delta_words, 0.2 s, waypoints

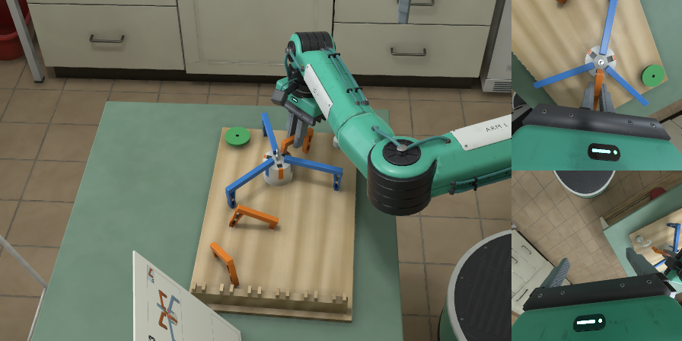R 293 914 1341, 0 100 0, -42 0 -91, 110. L 47 1108 1143, -15 98 -14, -67 0 74, 11. Camera 2032, -2 72 69, 100 3 0

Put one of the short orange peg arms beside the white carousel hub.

R away 1 L down 10 tipaway 0 close 11
